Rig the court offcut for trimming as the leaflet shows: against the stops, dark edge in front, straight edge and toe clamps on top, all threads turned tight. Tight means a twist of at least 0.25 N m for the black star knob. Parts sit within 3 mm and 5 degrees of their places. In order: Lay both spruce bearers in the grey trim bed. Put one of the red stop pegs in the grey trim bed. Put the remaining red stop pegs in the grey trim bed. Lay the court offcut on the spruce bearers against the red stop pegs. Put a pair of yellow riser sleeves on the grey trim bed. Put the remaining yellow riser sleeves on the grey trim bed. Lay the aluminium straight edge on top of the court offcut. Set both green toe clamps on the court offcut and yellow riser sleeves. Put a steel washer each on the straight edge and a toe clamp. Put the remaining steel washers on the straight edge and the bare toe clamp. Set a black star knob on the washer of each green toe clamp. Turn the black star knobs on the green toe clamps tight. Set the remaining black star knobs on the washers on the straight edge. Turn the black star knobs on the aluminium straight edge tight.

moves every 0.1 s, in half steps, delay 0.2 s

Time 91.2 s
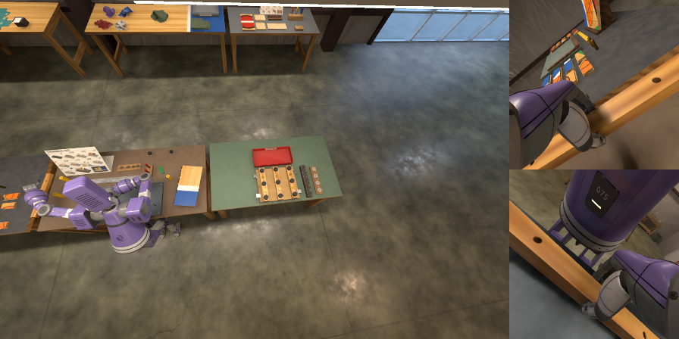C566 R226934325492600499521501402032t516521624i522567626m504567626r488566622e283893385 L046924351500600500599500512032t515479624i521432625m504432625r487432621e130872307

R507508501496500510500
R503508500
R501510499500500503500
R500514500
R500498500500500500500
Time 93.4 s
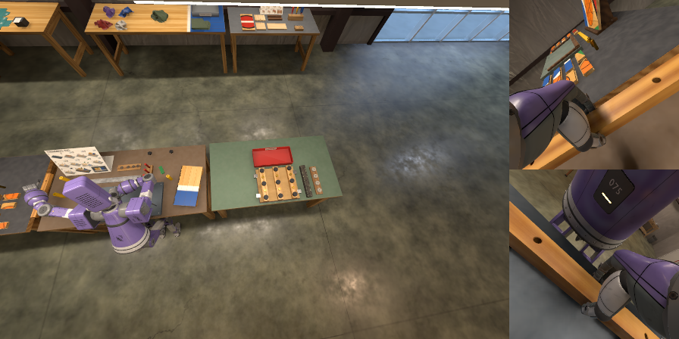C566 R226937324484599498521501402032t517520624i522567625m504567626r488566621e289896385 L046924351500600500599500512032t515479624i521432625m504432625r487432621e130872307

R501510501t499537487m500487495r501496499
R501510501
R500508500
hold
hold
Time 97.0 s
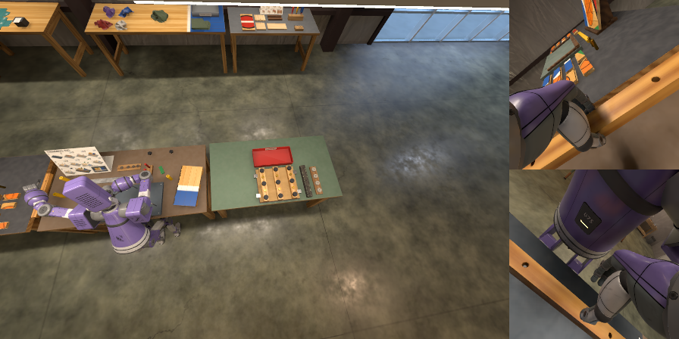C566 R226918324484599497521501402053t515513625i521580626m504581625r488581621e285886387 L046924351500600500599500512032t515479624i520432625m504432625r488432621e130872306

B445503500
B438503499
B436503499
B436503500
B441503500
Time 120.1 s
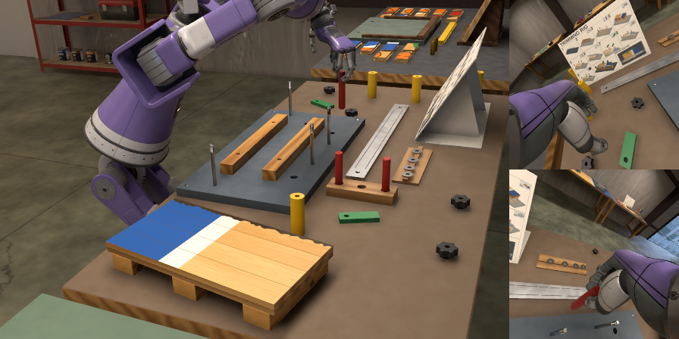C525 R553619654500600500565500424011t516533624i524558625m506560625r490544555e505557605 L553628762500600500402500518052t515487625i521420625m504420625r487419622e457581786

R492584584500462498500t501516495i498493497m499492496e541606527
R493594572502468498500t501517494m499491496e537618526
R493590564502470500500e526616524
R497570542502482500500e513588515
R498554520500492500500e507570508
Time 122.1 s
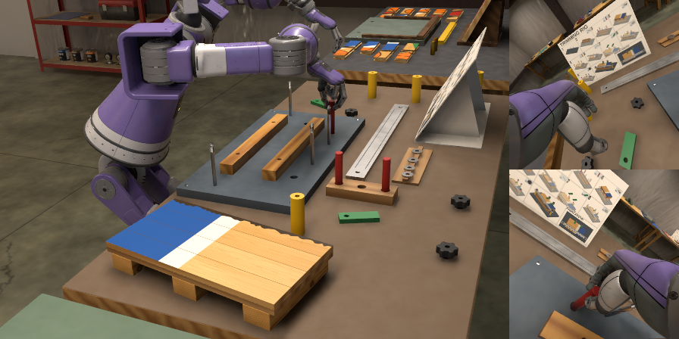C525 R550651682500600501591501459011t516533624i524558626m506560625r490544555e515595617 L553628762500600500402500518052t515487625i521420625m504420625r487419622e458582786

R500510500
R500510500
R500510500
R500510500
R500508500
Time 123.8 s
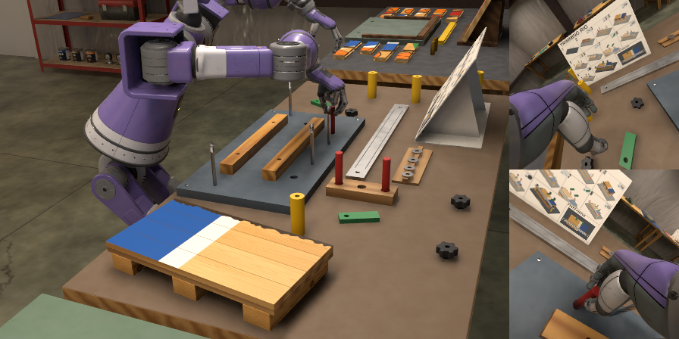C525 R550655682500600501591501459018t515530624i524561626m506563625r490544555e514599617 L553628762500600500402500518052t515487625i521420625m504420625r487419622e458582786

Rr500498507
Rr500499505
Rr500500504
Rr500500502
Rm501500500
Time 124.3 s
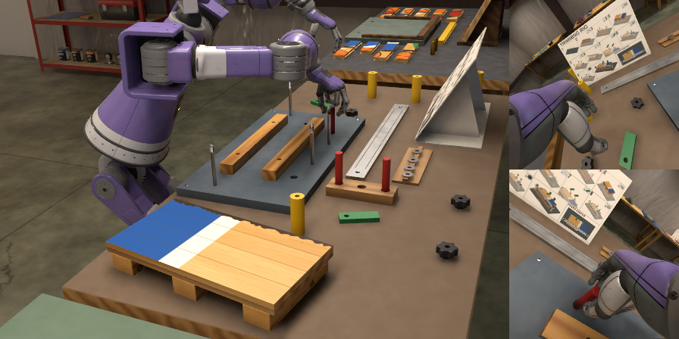C525 R550655682500600501591501459032t515523624i524570625m506570626r490540564e514599617 L553628762500600500402500518052t515487625i521420625m504420625r487419622e458582786

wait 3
R500476500
R501448494
R506426471
R512424443t500499500i500501500m500501500
R518434414
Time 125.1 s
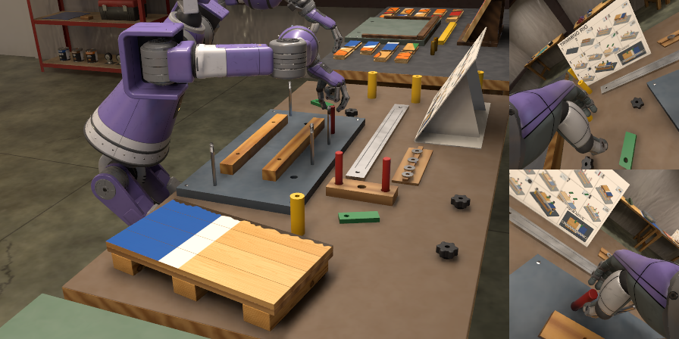C525 R550650682500600501591500459032t515523624i524570625m507570625r490540566e514596617 L553628762500600500402500518052t515487625i521420625m504420625r487419622e458582786

R521452390i500501500m500502500
R524468376500502502500t500499500
R525482374t500499500i500501500
R528494371
R527506373498500500500t500498500i500502500m500501500
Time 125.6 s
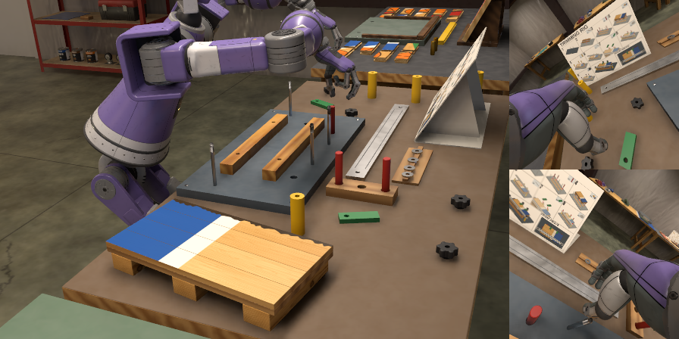C525 R555635659500600501591501459035t515522624i524571626m507572626r490540566e512587595 L553628762500600500402500518052t515487625i521420625m504420625r487419622e458582786

R525512372i500501500
R526512370i500501500m500501500
R525512372i500501500
R528514371t501499500m500501500
R527514373i500501500
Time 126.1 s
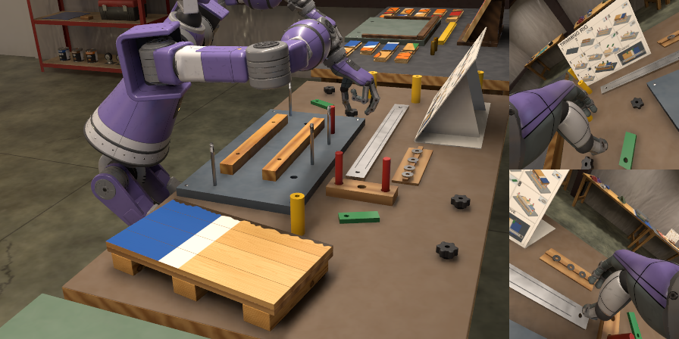C525 R562636625500600501591500459038t514520624i524573626m507573626r490540566e500588569 L553628762500600500402500518052t515487625i521420625m504420625r487419622e458582786

R525514372t500498500i500501500m500502500
R524512378498500500500
R523514390t500499500
R516524426
R508530463
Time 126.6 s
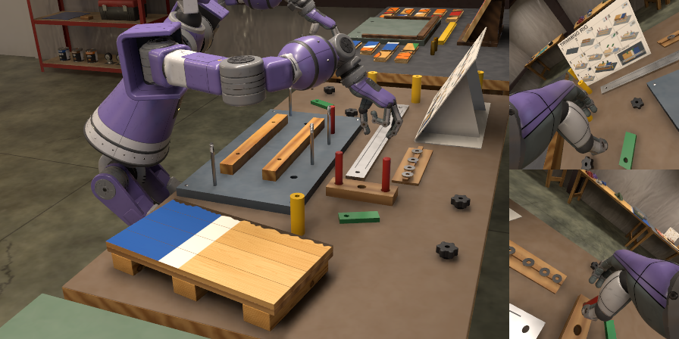C525 R569639591499600500591501459041t515519624i524575626m507575626r490540566e487591554 L553628762500600500402500518052t515487625i521420625m504420625r487419622e458582786

R503522488
hold
hold
hold
hold
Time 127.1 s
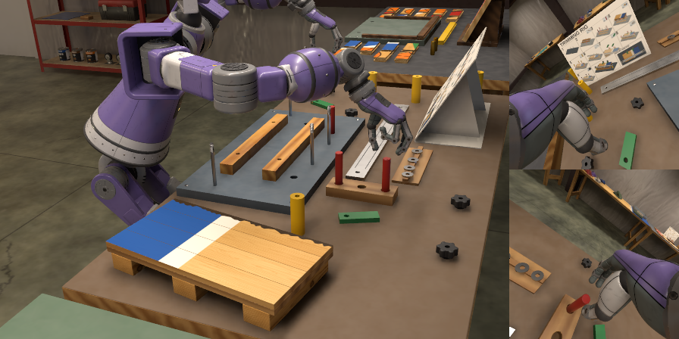C525 R571644581500600500591500459042t515519624i524575626m507576626r490540566e483594551 L553628762500600500402500518052t515487625i521420625m504420625r487419622e458582786

R500514500m500499500
R498530500t500501500i500499500
R498538500t500506499i500497499m499497499
R500536500t500502500i500497500m500497500
R500532500t500502500m500498500
R500528500t500507499i499496500m500496499r500500499
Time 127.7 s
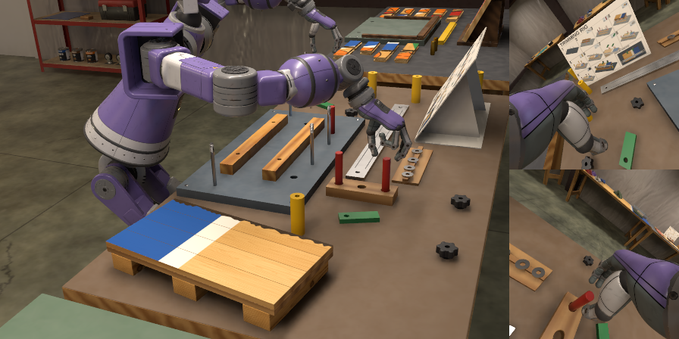C525 R571649581500600500591500459039t515520624i524574625m507574625r490540566e483596551 L553628762500600500402500518052t515487625i521420625m504420625r487419622e458582786

R500516500t500501500i500499500m500499500r500500501
Rt500507499i500496499m500496499r500500499
R500500502t500497501i500501500m500500501r500500501
Rt500500501i500498500m500498500
Rt500502501i500497501m500496501
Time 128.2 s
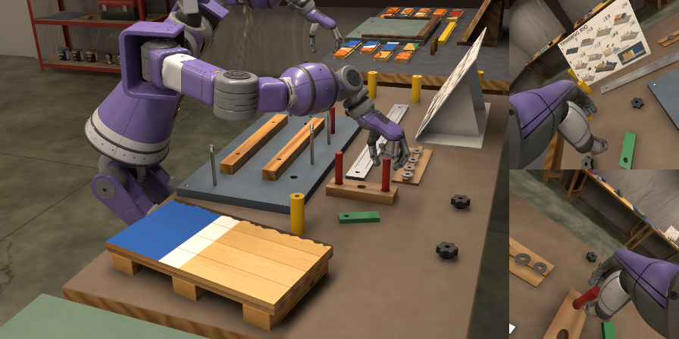C525 R571655581500600500591500459030t515525624i524570625m506570625r490540566e483598552 L553628762500600500402500518052t515487625i521420625m504420625r487419622e458582786

Ri500496500m500495500
Rt500505500i500495500m500495500
Rt500505500i500494500m500494500
Rt500505500m500495500
Rt500505500i500495500m500495500
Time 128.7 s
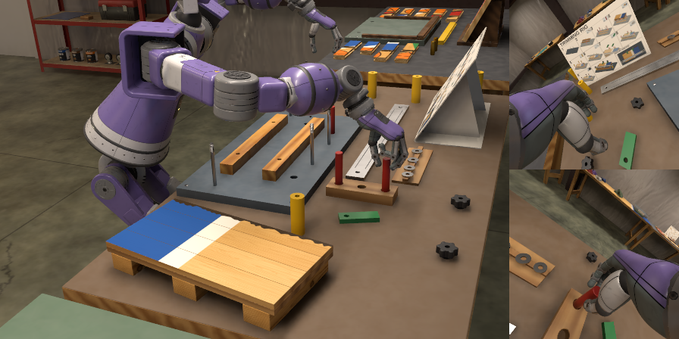C525 R571655581500600500591500459020t515529625i524565625m506564625r490540566e484598552 L553628762500600500402500518052t515487625i521420625m504420625r487419622e458582786

Rt500501500i500494500m500499500
Ri500494500
Rt500503499i500497499m500498499
Rt500510497i499498498m500495498r500500499
Rt501516495i499496498m499493497r500500497
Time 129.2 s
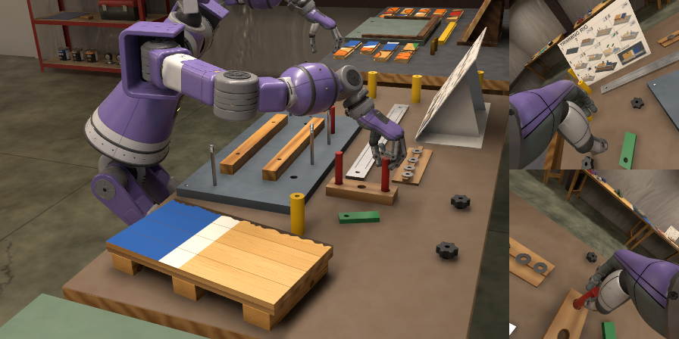C525 R571655581500600500591500459014t515531625i524557626m507561626r490540566e484598552 L553628762500600500402500518052t515487625i521420625m504420625r487419622e458582786

hold
Ri499494498m499492497r500500497
Rr500500497
hold
Rt501514496r500500497
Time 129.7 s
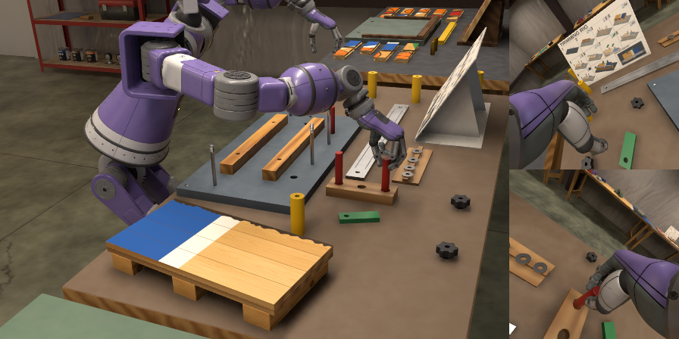C525 R571655581500600500591500459011t515534624i524558625m506561626r490540563e484598552 L553628762500600500402500518052t515487625i521420625m504420625r487419622e458582786

R500496500i498494498r500500497
R500474500t501515496
R495446497t501515495m500491496r500501497
R474426486
R447420472t501516495i499493497
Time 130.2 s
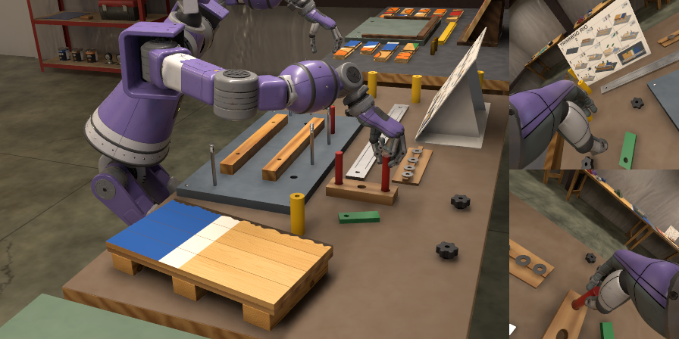C525 R571651581500600500591500458011t515534624i523558625m506560626r490541558e483598552 L553628762500600500402500518052t515487625i521420625m504420625r487419622e458582786

R419430456i499492497r500501499
R399446446t501517494m500490496
R390454440r500502499
R397460445
R419468456
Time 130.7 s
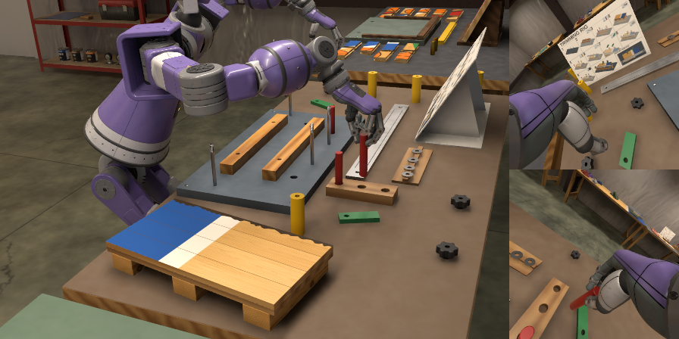C525 R552634571500600500591499459010t515534624i524557625m506560626r490542556e468591542 L553628762500600500402500518052t515487625i521420625m504420625r487419622e458582786

R443478471
R472490486
hold
hold
hold
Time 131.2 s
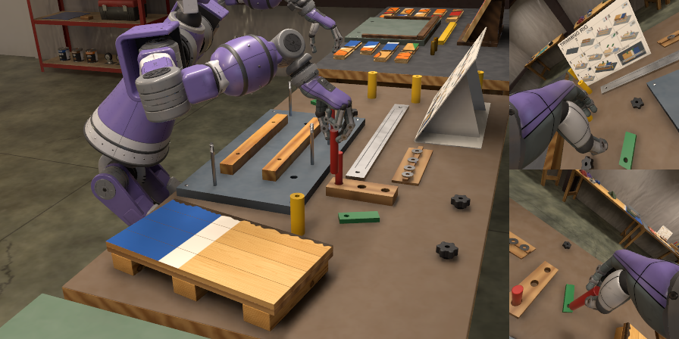C525 R536628563500600500591500459010t515534624i524558625m506561626r490544555e448591537 L553628762500600500402500518052t515487625i521420625m504420625r487419622e458582786

hold
Lt500503500i501496501m500498500r501501500
Lt500510501i501488502m501492501r501515495
Lt500519500i502483501m501483501r502534478
Lt501522498i502480498m502478500r502537458
Lm502482499r501523454
Lr501509470
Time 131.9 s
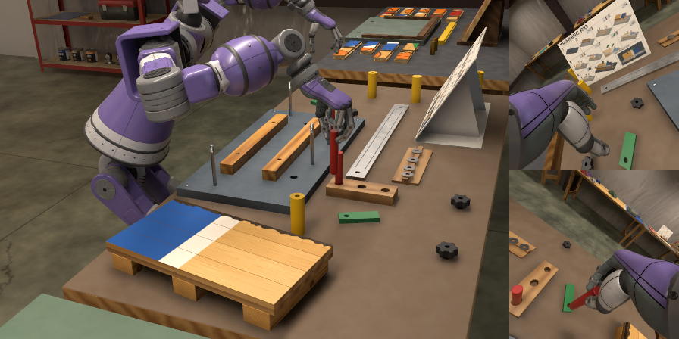C525 R537628563500600500591500459010t515534624i524558625m506561626r490544555e448591537 L553628762500600500402500518072t515496625i522407627m505411626r489436615e458582786

Lr501502489
Lt500501500r500500494
Lr500499496
Lt500498501i501500500m500502500
L499500484t500499501i501499500m500501500
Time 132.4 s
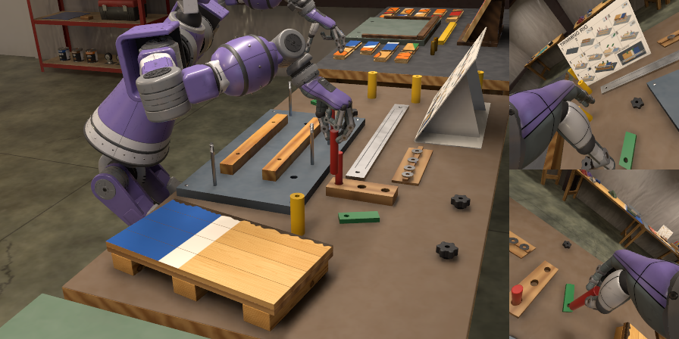C525 R537628563500600500591500459010t515534624i524558625m506561626r490544555e448591537 L553628762500600500402500518096t515512623i523396625m506394625r490461569e458582786

L499502457500502500500i500501500
L496504423500504500500t500498501m500501500
L493504396500504500500t500492502i500505501m500505500r500500498
L492504382500504500500t500496501i500502500m500503500r500500499
L492504376500506500500t500494502i500503501
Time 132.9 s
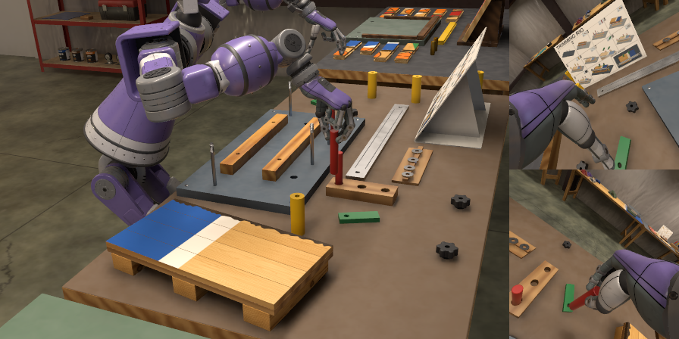C525 R537628563500600500591500459010t515534624i524558625m506561626r490544555e448591537 L553628754500600500402500519096t515511623i524397625m506395625r490460566e460583786

L492506374500506500500t500502500i500499500r500500501
L493506370500506500500t500499500i500501500m500501500
L493504372500506500500t500491502i500506501m500506501r500500499
Rt502517494m499489495 L492504374500506500500t500500499i500502500m500503500r500500501e611564438
L492504376500506500500t500499499i500503500m500504500e608552427
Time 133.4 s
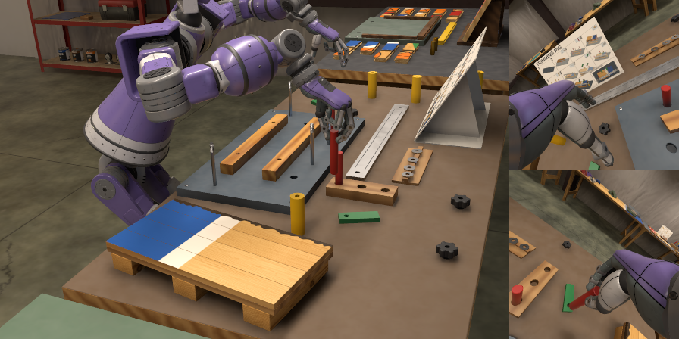C525 R537628563500600500591500459010t515534624i524558625m506561626r490544555e448591537 L551629721500600500403500523091t515506625i524400626m506398625r490460566e479597783

L492504374500506500500i500501499m500503499r500500501e607544412
L492506374500506502500t499498499i500502499m500504499
L493506372500506502500t499496500i500503500m500505500
L492504374498506500500t500495500i500504500m500505500
L490504373498506500500t500495500i500505500m500505500
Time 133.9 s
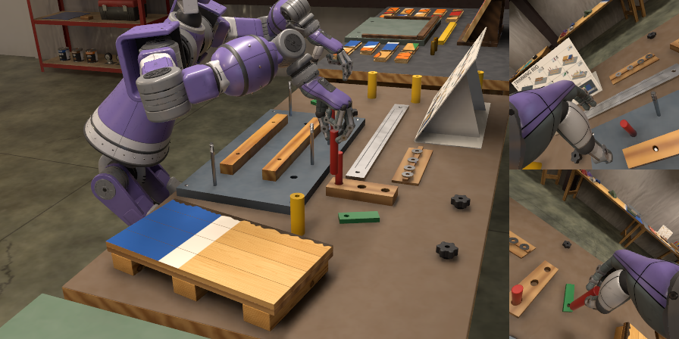C525 R537628563500600500591500459010t516534624i524558625m506560626r490544555e448591537 L549631688500600501404500528082t515502624i524405626m506405625r490460566e507611762

L491504371500506500500t500496500m500505500
L492504374500506500500t500496500i500504500m500505500e547492385
L491506371500506498500t500496500i500505500m500505500e538482388
L492504374498506498500t500496500m500505500e526484389
L492506374498506500500t500496500i500504500m500505500e516490387
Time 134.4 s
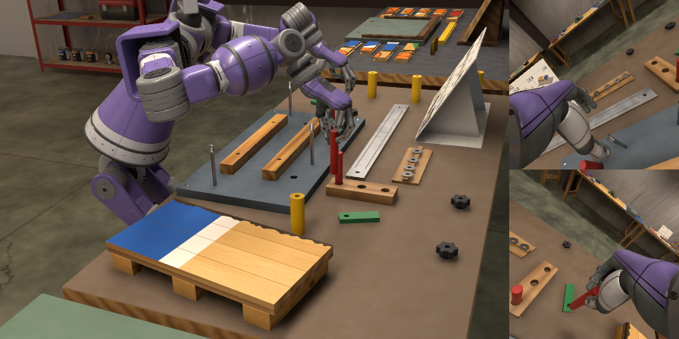C525 R537628563500600500591500459010t516534624i524558625m506560626r490544555e448591537 L547632654499600501406499533068t515495624i523411625m506412625r490460566e525614731

L492508374498506500500t500496500i500505500m500505500e511474392
L492516376498506500500t500496500i500505500m500505500e506452403
L493524378498506500500t500496500i500505500m500504500e496460403
L494536384t500496500i500505500m500504500e486486405
L492544392498504500500t500496500i500505500m500503500e480490412
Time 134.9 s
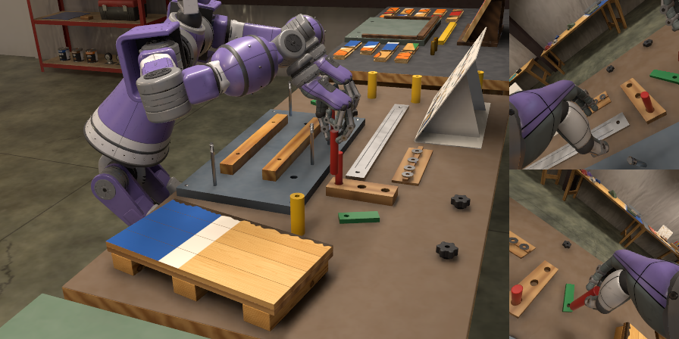C525 R537628563500600500591500459010t516534624i524558625m506560626r490544555e448591537 L545634621500600501407499538055t515489624i523419625m506420625r490460566e529607702

L494540411498504500500t500496500i500503500e482480431
L497530438498504500500t499500500i500501500m501500500e486476452
Rt500517494 L499520465t500492499i500504499m500504499r500500499e491484474
Lt500498500i501500500m500501500
Lt501494500i500503500m500503500
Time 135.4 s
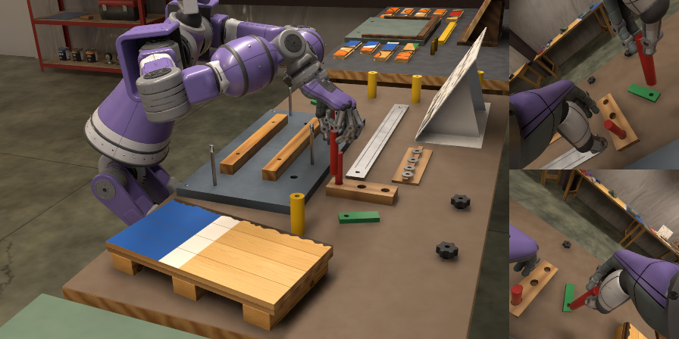C525 R537628563500600500591500459010t516534624i524558625m506560626r490544555e448591537 L543643595500600501409500541045t515484624i523424626m506424625r490460566e525601681

Lt500501500i500498500m500498500
Li500499500m500499500r500500501
L500510498
L501524496t500499500i500501500
L500534498498500500500t500497500i500501500
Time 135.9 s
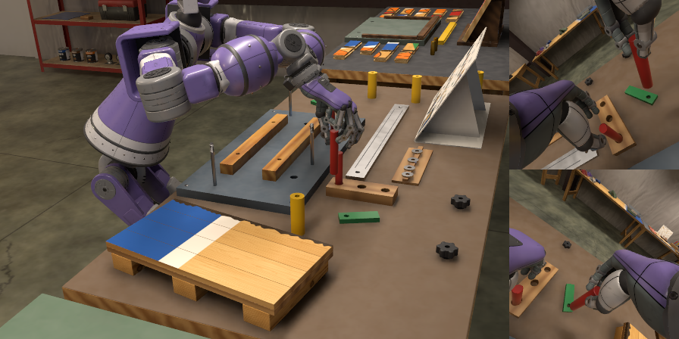C525 R537628563500600500591500459010t515534624i524557625m506560626r490544555e448591537 L543644594500600500409500541040t515480624i524425625m506425625r490460566e525601680

L498536500t500500501
L498536500t500501500m500501500
L500530500t500495499i500503500m500503500r500500499
L500520500t500497499
Lt500496500i500501500m500501500
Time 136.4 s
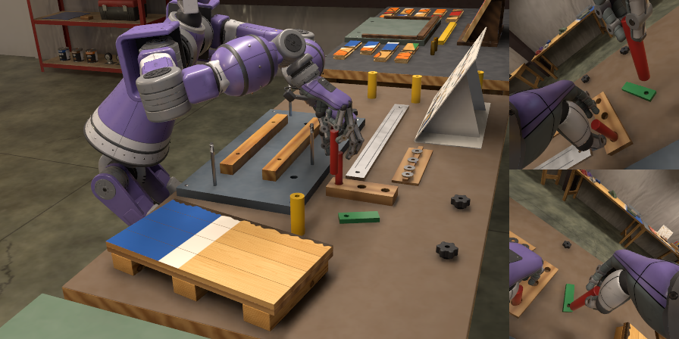C525 R537628563500600500591500459010t515534624i524557625m506560626r490544555e448591537 L543652593500600499409500541040t515480625i524426625m506425625r490460566e524605680

Lt500502500
Lt500499500i500501500m500501500
Lt500494499i500504499m500504499r500500499
Lt500498500i500503500m500502500r500500501
Lt500498501i500504501m500504501r500500501
Lt500499501i500503501m500503501
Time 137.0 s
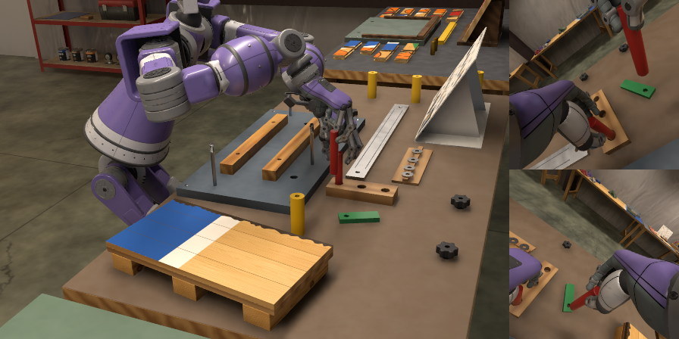C525 R537628563500600500591500459010t515534624i524557625m506560626r490544555e448591537 L543655593500600499409500541032t515476624i524429625m506429625r490460565e524607680

Lt500497500i500505500m500504500
Lt500495500i500507500m500505500
Li500506500m500505500
Lt500496500i500506500m500505500
Lt500496500i500507500m500505500
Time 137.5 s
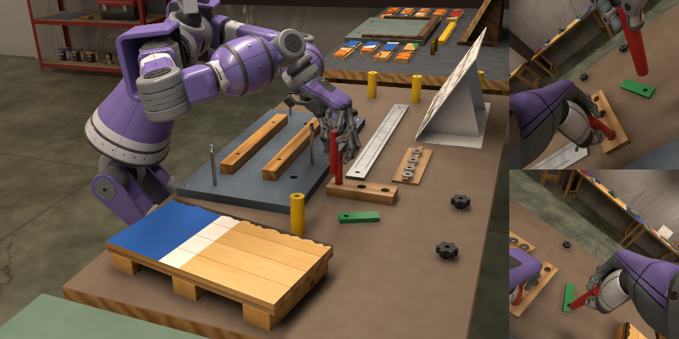C525 R537628563500600500591500459010t515534624i524557625m506560626r490544555e448591537 L543655593500600499409500541021t515472624i524436626m506434625r490460566e524607680

Lt500496500i500507500m500505500
Lt500501500i500501499m500503500
Lt501493498i499504498m500502499r500500499
Lt501485495i498506497m500504497r500500497
Lt502480493i498508497m499507496
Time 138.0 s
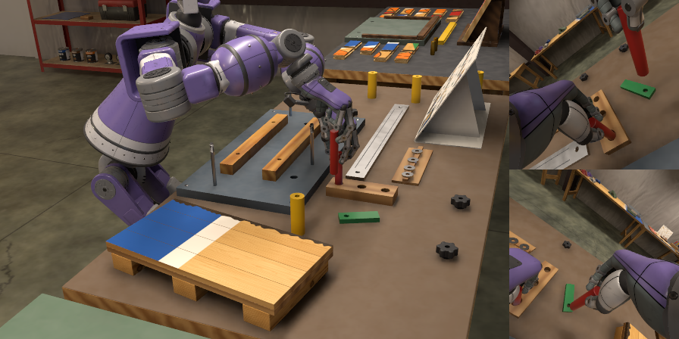C525 R537628563500600500591500459010t515534624i524557625m506560626r490544555e448591537 L543655593500600499409500541013t515470625i524443626m506440626r490460566e524607680

Lt502482494i498509497r500500497
Lm499508497r500500497
Lt502484495
Lr500500497
hold
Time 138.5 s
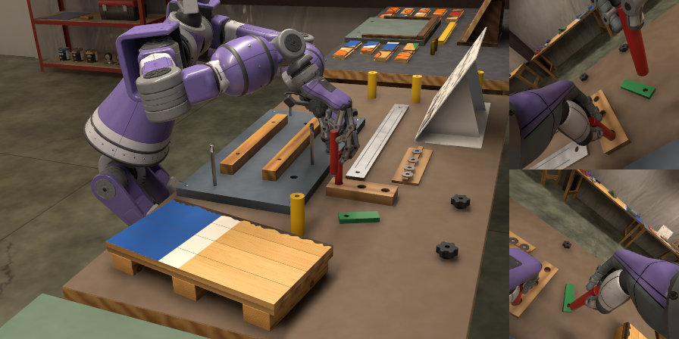C525 R537628563500600500591500459010t515534624i524557625m506560626r490544555e448591537 L543655593500600499409500541010t515467624i524443626m506440625r490460562e524607680

L500482500r500499497
L500460500
L499436516500508500500e514456519
L498420538500516500500r500499498e524440550
L497424571500528500500
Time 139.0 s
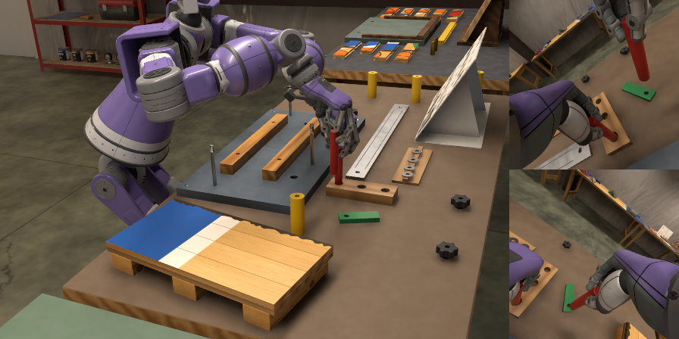C525 R537628563500600500591500459010t515534624i524557625m506560626r490544555e448591537 L543649593500600499409500542010t515467624i524443626m506440625r490459558e524605680

L494440597502540502500
L492452613502548502500
L491454619500550502500
R493504513500512500500 L491454619500550500500e495486640
R483510533500528500500i498491497m500489494 L491456619502550500500
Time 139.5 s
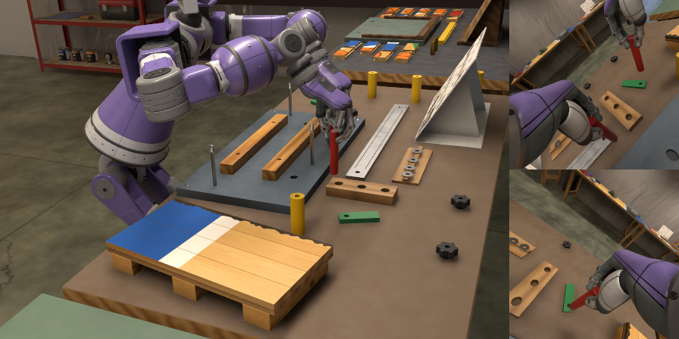C525 R537628563500600500591500459010t515534624i524557625m506560626r490544555e448591537 L542633615500600499427501568010t515467624i524443626m506440625r490458556e530596703

R474516554500544500500 L489456616502548502500
R470522565500556500500e566490516 L489456620502548502500
R468524571500562500500 L488462622500548502500
R468524573500562500500 L488474622500550502500
R466526574500564502500e599478542 L488496622502550502500
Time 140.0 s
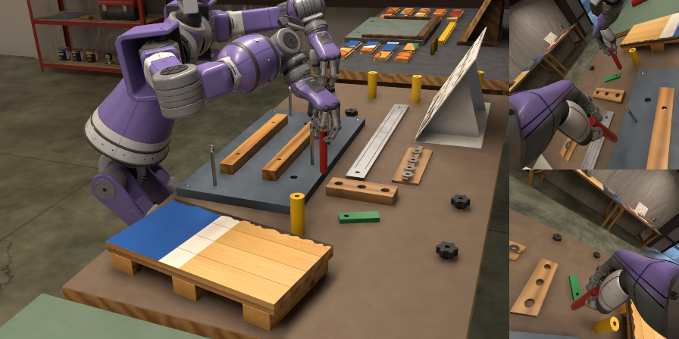C525 R531632574500600500572500430010t515534624i524557625m506560625r490544555e456590538 L539621646500600500463500593010t515467624i524443626m506440625r490458556e525594737

R466524574500564502500e599460552 L488520622502548500500
R466522573500562502500e595456561 L489540618500546500500
R464524572500562502500 L489552616502546502500
R466526573500562502500e578458574 L490554614502544502500
R467528571500560502500e570450576 L490558612502544502500
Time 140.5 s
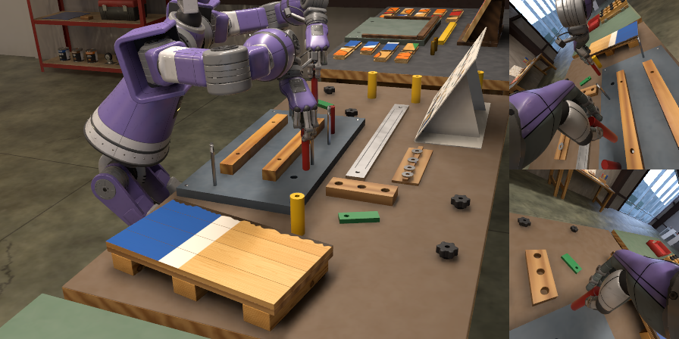C525 R522638593501600500524500403010t515534624i524557625m506560625r490544555e480584550 L535624677501600499505501600010t515467624i524443626m506440625r490458556e510598762

R474530554500548502500e550456564 L490562604502540500500
R485532532502528502500e528474541 L491568588502534500500
R496524511502512500500e512488519 L493566560502524500500
R500512502e505500507 L496556528t501484495i498509497m500509496r500499499
L498536510500504500500
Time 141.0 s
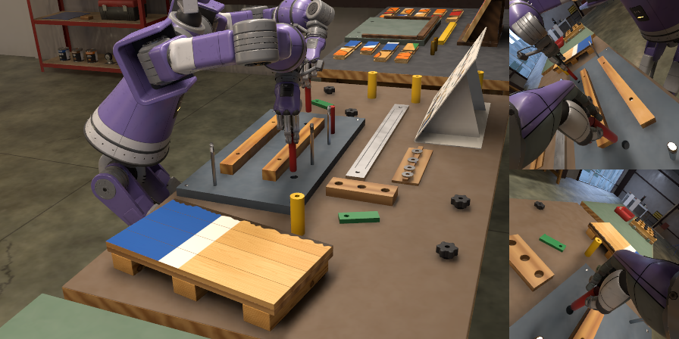C525 R516646606500600500484500401010t515534624i524557625m506560625r490544555e495574566 L533640703500600500538500592010t515467624i524443626m506440625r490458556e495602774

hold
hold
hold
R500502500 L500502498
R502506500502500500500e500494502 L500506498500500502500
R502510500e501488506 L500510498499500504500
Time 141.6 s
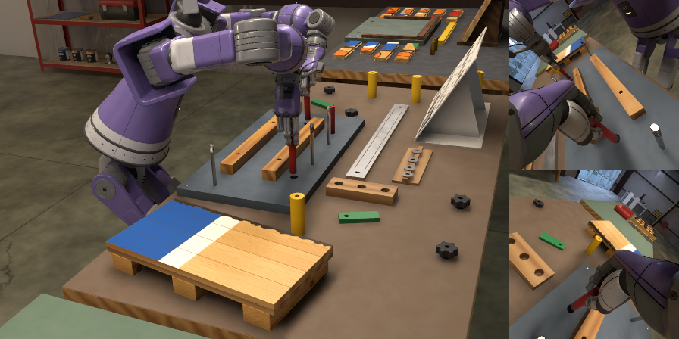C525 R516647606500600500484500401010t515534624i524557625m506560625r490544555e496574567 L532647705500600500541500591010t515467624i524444626m506440625r490457555e493604775

R502510502502500500500m500490496e501486506 L500510498499500504500
R502510502e503492507 L500510498
R502510500 L500512500500500502500
R500510500 L500512500
R500512500 L500512500
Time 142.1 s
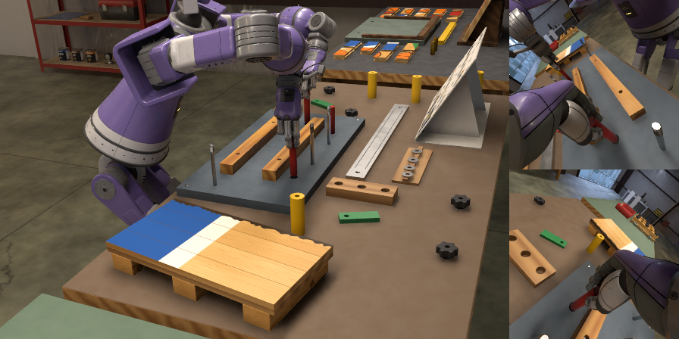C525 R516649607500600501484501401010t515534624i524557625m506560625r490544555e496572568 L532649704498600499542502591010t515467624i524444626m506440625r490457555e494605775

R500512500 L500510500
R500512500 L500510500
R500510500 L500512500
R500510500 L500512500
R500510500 L500510500
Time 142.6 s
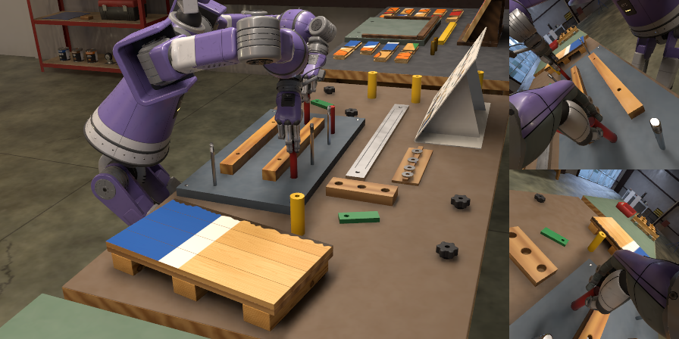C525 R516652607500600501484501401010t515534624i524557625m506560625r490544555e497574569 L532652704497600499542502591010t515467624i524444626m506440625r490457555e494606774

R500512500 L500510500
R500510500 L500510500
hold
hold
R500500500t502516495i498493497m500491496 L500500500t502485495i498508497m500508496
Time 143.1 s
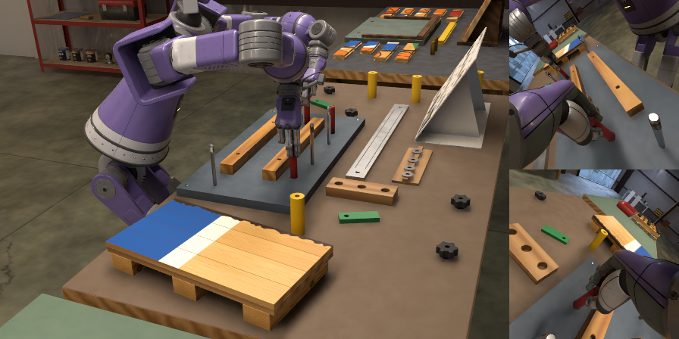C525 R516655607500600501484501401010t515534624i524557625m506560625r490544555e498576569 L532655704497600499542502591010t515467624i524444626m506440625r490457555e493607774

Rt501507498i499497499m500496498 Lt501493499i499504499m500503499
Rt500499500i500501500m499500500 Lt500501500i500499500m500499500
Rm500501500
Rt500499500i500502500m500502500 Lt500501500i500498500m500498500
Rt500498500i500502500m500502500 Lt500502500i500498500m500498500
Rt500496500i500504500m500504500 Lt500504500i500496500m500496500
